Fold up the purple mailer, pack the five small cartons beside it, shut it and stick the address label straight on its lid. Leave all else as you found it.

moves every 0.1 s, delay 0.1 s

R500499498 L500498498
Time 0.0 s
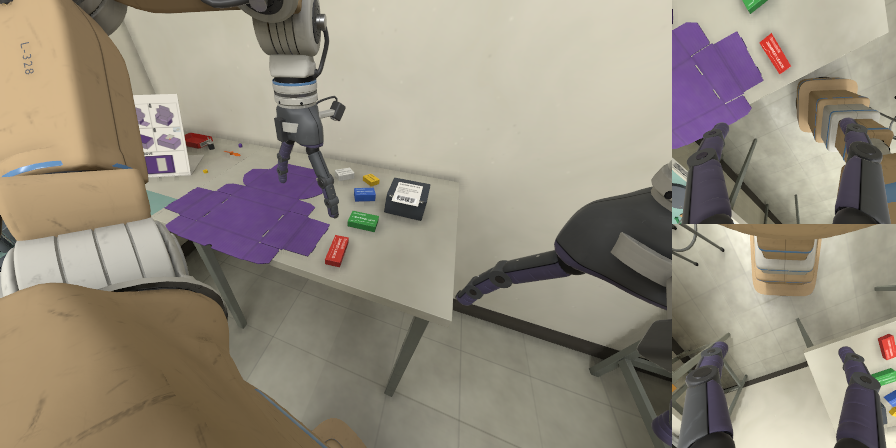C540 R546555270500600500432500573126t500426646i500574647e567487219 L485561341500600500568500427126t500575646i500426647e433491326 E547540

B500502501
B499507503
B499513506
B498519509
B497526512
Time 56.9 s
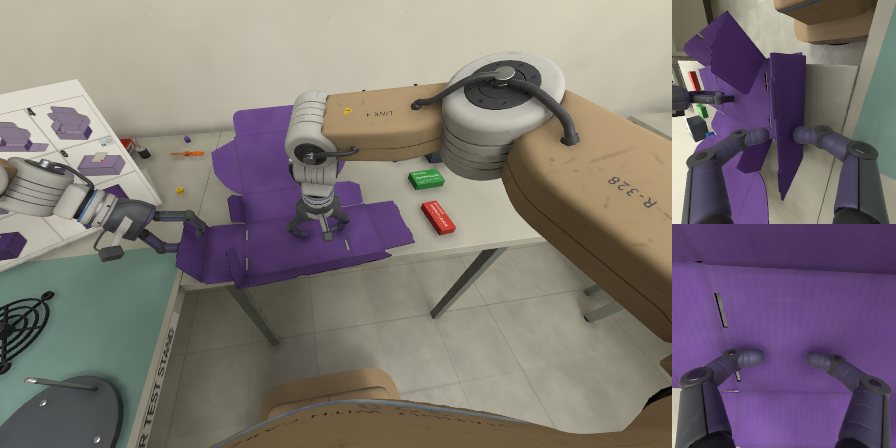C550 R489618337496599515403499477044t500470630i500531630e539531306 L429605322564576514426565483026t500519629i500477631e371534260 E491550

L525487503499500508500t500504502
Rt500500502 L527483504498500510500
Ri500510506 L530482504497500511500
L533482504498500510500t500499501i500502499
L531484504498500509500
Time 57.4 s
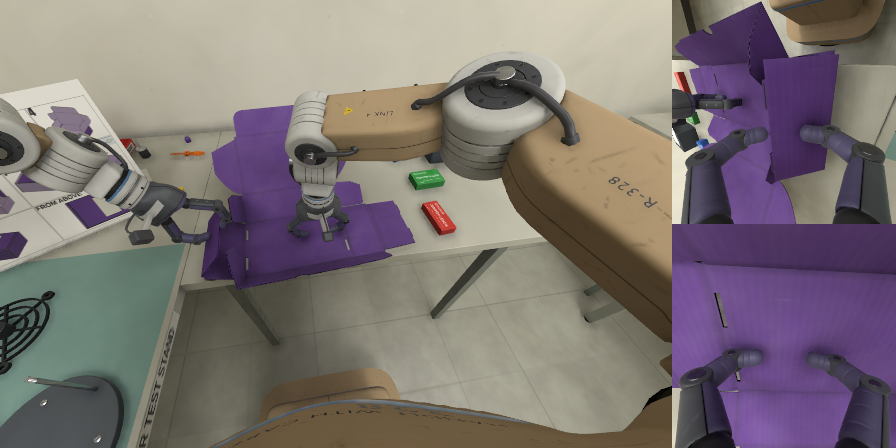C550 R489618337496599515403499477044t500470630i500530630e539531306 L442598324550586511417551481032t500524631i500476631e381526270 E491550

L529484505t500499500
L525484505
L522486504501500499500
L520490504501500497500t500500499
L519496504501500495500
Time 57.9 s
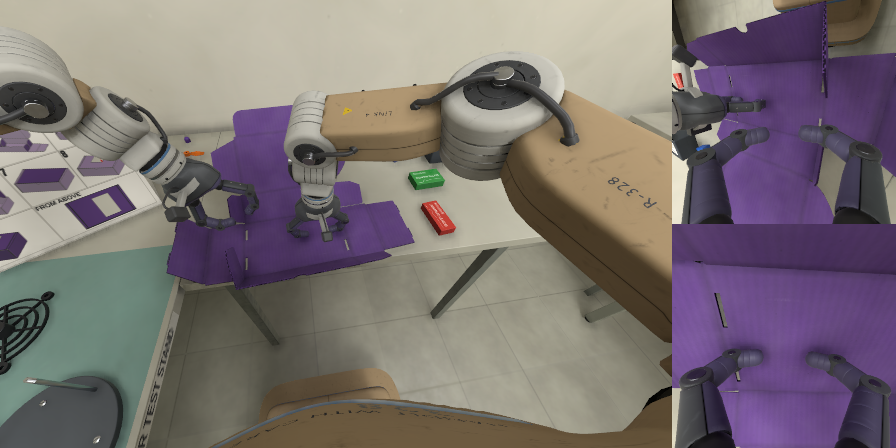C550 R489618337496599515403499477044t500470630i500530630e538531305 L456591327546588510414547480030t500523631i500477631e390522277 E491550

L515498503502500494500e499504501
L500484499502500495500
L482466495
L469462492
L465467491
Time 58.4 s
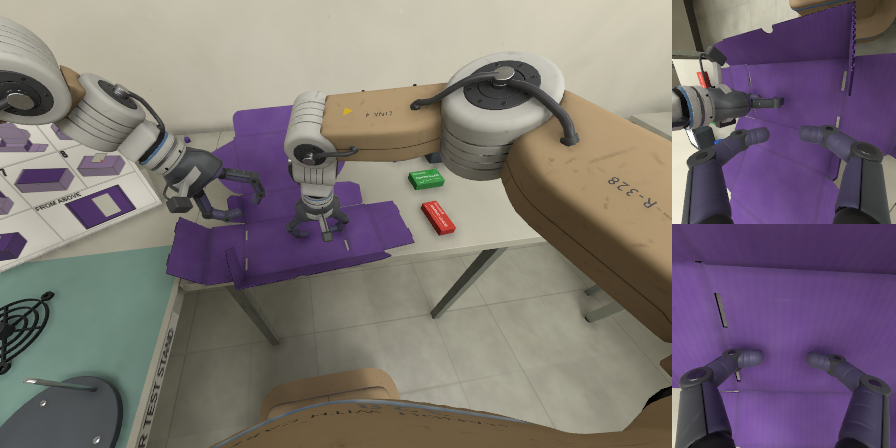C550 R489618337495599515403499477044t500470630i500530630e538531305 L455582327552585512418553481030t500524630i500477631e385518272 E491550

L477481493
L492493497
hold
hold
hold
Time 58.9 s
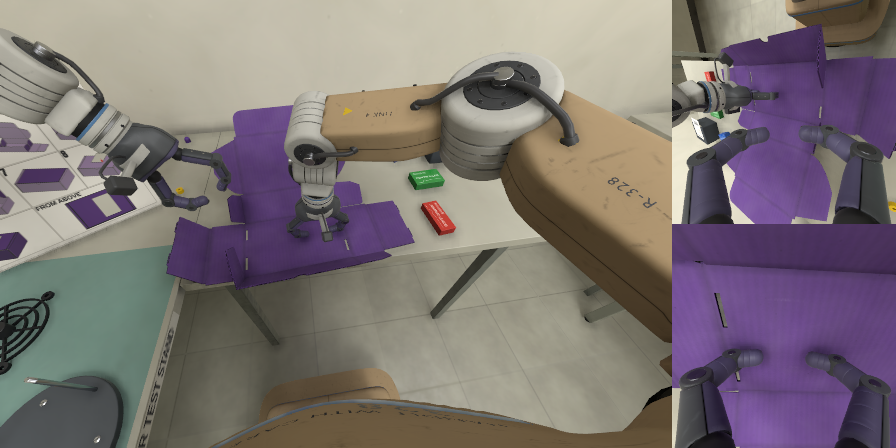C550 R489618337495599515403499477044t500470630i500530630e538531305 L447575325552585512418553481030t500524630i500477631e382516268 E491550

Rt500499502 L486503496509510500500
L471507493518521500500
L464509491522525500500
L465509491522525500500
L466509492521525501500e481507475
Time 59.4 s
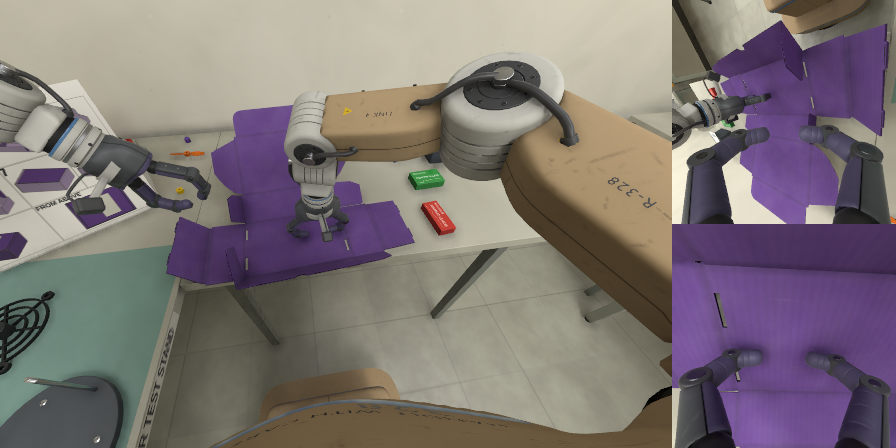C550 R489618337496599515403499477044t500470630i500530630e538531306 L435579322556581518418553519030t500524630i500477631e371521257 E491550

Rt500500502 L467510492521525501500
L468512492522525500500
L471517492522525500500
L476524494522525501500
L481531495522524501500
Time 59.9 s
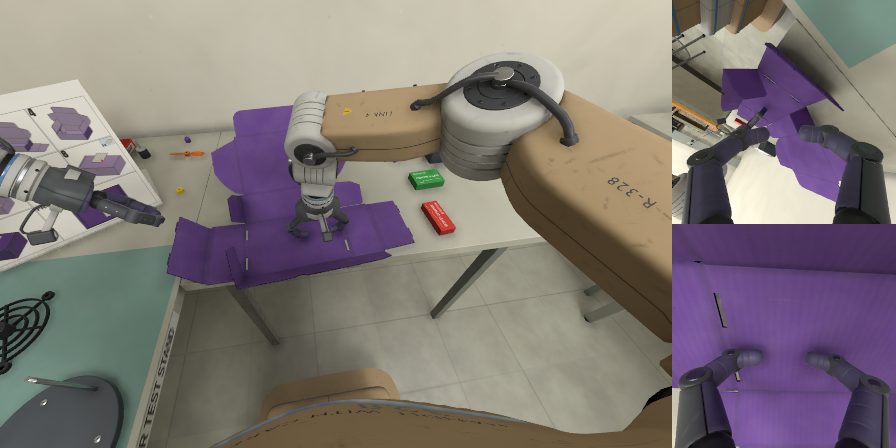C550 R489618337496599515403499477044t500470630i500530630e539531306 L418586319565573521439534572030t500524630i500477631e365527247 E491550

L483537495522525501500
L487538496521524500500
L503534500516518500500
L519532503512512501500
L528528506507506501500
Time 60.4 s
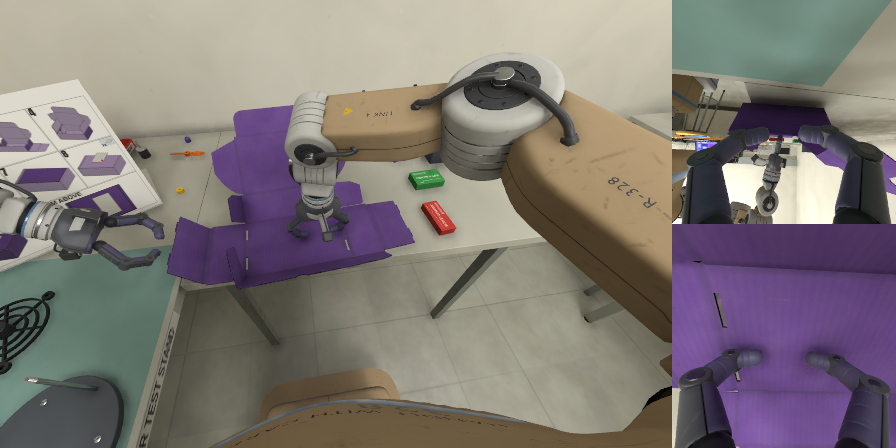C550 R489618337496599515403499477044t500470630i500530630e539531306 L414606318573566517474504597030t500524630i500477631e366535252 E491550

Rt500501502i500511506 L531524506
L525515505
L518505504
L516498503500499500500e504498507
L516495503
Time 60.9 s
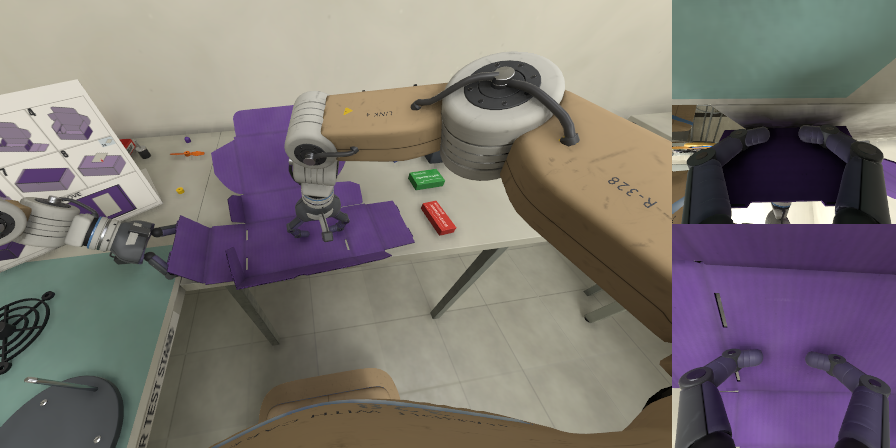C550 R489618337496599515403499477044t500470630i500530630e539531306 L426615320573566517478500597030t500523630i500477631e369540257 E491550

L517491503
L517488503
L517484503
L517482503t500500501i500499500
Ri500511507 L518483504
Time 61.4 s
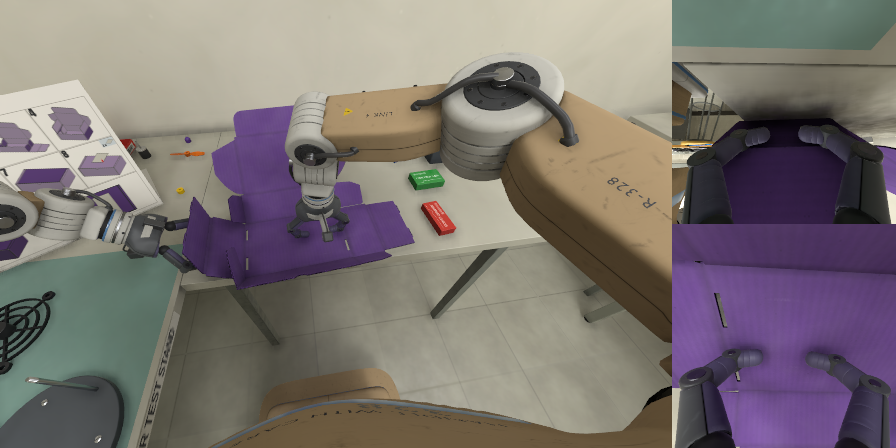C550 R489618337496599515403499477044t500470630i500530630e539531306 L434610322573566517477500597030t500524630i500477631e370537259 E491550

L520484504
L520488504
Rt500500502 L520490504
L520493504
L518495503
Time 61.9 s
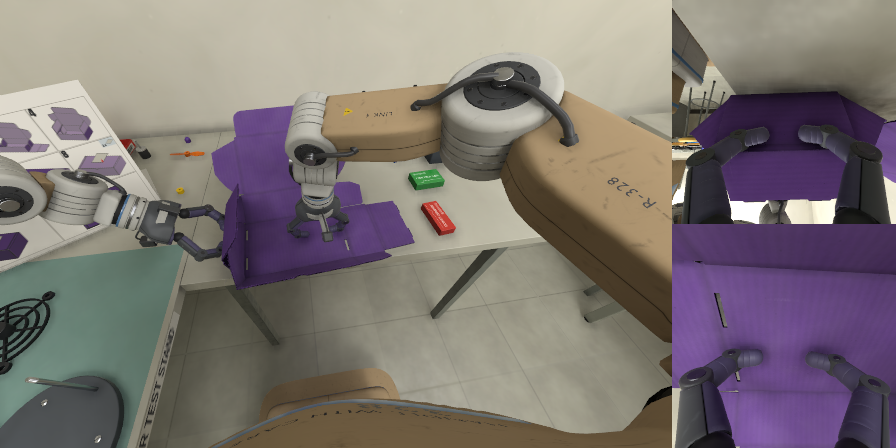C550 R489618337495599515403499477044t500470630i500530630e539531306 L444604325573566517477500597030t500523630i500477631e373536263 E491550

L513497502t500501500
L506495500
L501485499500500502500i500501500
L498475499499500504500
Ri500512506 L498470499499500505500
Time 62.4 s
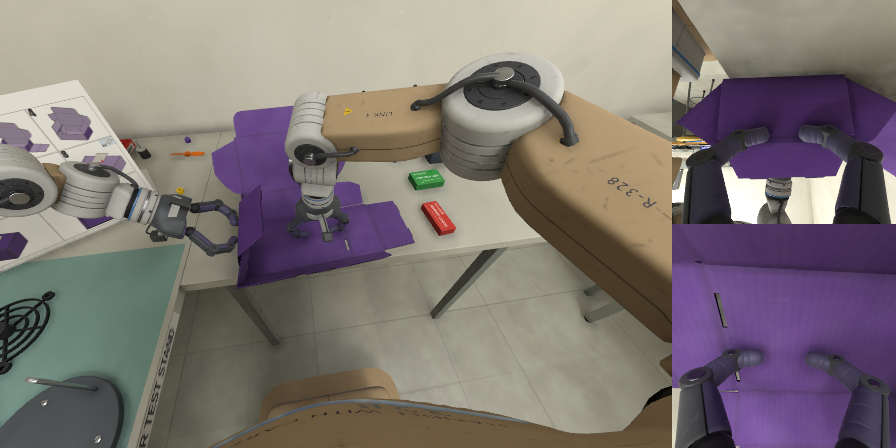C550 R489618337495599515403499477044t500470630i500530630e539531306 L448601325573567517477500597031t500524630i500477630e374534264 E491550

L498470499498500506500
L498469499498500506500
L498469499499501505500
L499469499499501505500e508476501
L499472499498500505500e509476501
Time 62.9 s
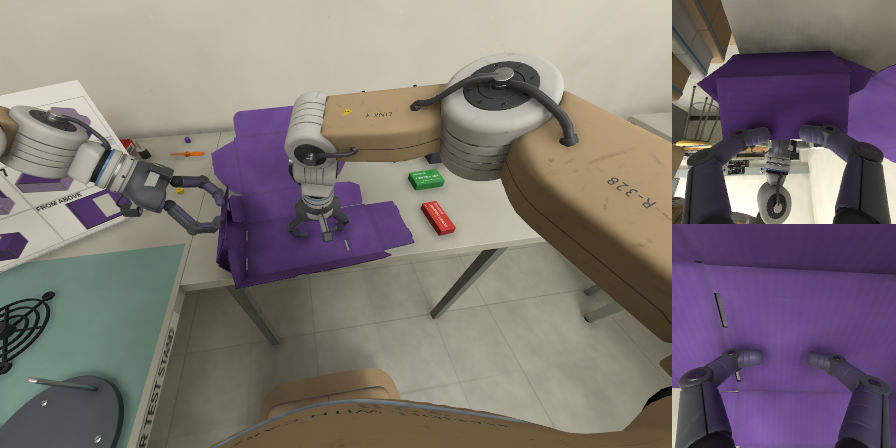C550 R489618337495599515403499477044t500470630i500530630e538531306 L446583325566574515477500597030t500524630i500477630e376521263 E491550

L500482500t500499500
L501493500
hold
hold
R503488498t500499502i500513506 L503497498493488501500
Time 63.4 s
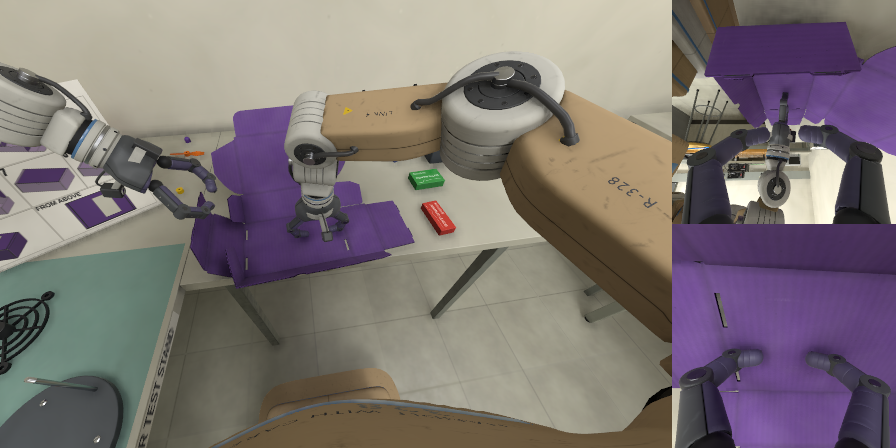C550 R489618337495599515403499477044t500470630i500530630e538531306 L446577325563577514477501597029t500523630i500477630e377517263 E491550

R507468498e508476500 L505495498485475502500
R517456498t500499500i500502500e516464500 L506494497482470502500
R527455497t500499499i500492496e526463501 L506494497481470502500
R533458496t500499498i500490495e532470502 L506494498481470501500
R534463496500498501500e536477502 L505495500481470501500
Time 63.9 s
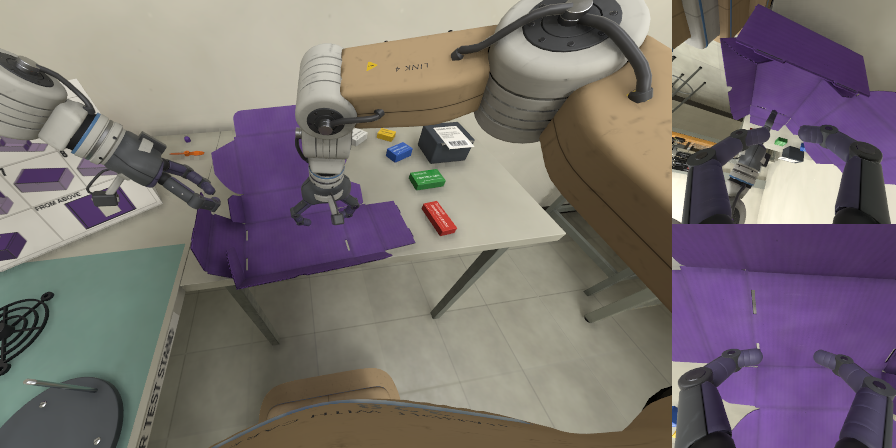C550 R497601336496599516403499477051t500469631i500536633e551515306 L448576324553583518436525573029t500523630i500477630e380514264 E491550

R530481496501488505500t500499500i500496498e547490505 L504496501482470502500
R528497494503476509500 L503497501481470502500
R527505492504471511500 L504497501481470501500
R525506492505470512500t500501500 L503497501481470501500
R522506492505471512500 L501498501482470502500
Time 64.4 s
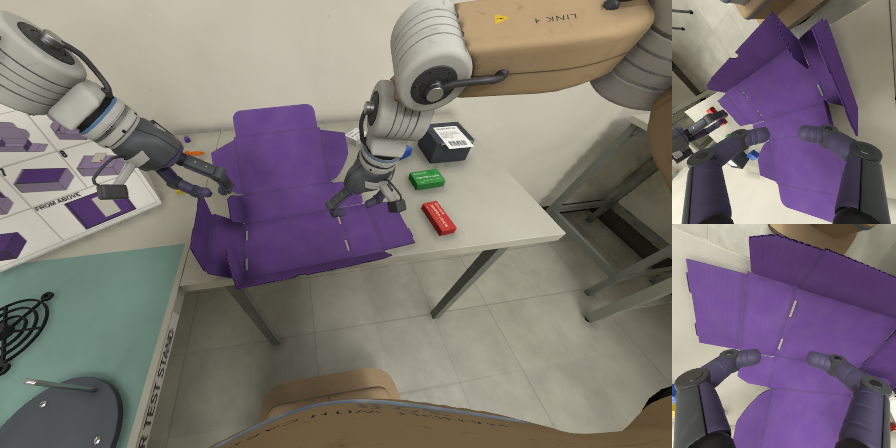C550 R511595333477596516417489445047t500468631i500531631e581515307 L448574325542590514410539517029t500523630i500477630e388510270 E491550

R522506491504471512500 L503501502483472503500
R521505490504470512500 L517510506490482506500
R521505490505470512500 L532521509498493510500
R521504489505470513500 L535531510502498513500
R520504488505470512500 L530537508503499514500e548507521
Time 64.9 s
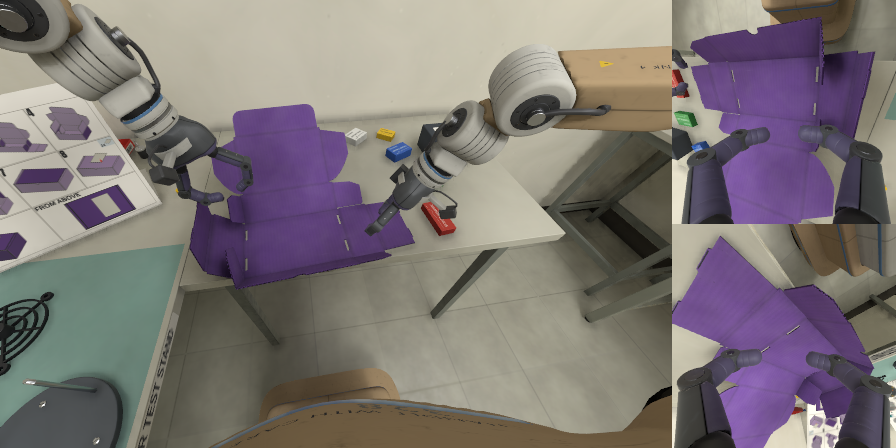C550 R522598328450587504462483409046t500469630i500531631e607525300 L457581328527596510407529478029t500523630i500477630e406510281 E491550

R519504487505470512500 L519543505504500514500
R517503487505472512500e514507491 L509547502504500513500
R510501491503482507500e506502497 L504550501503499513500
R502499497501494502500 L502548501503499512500
L501543500503500508500
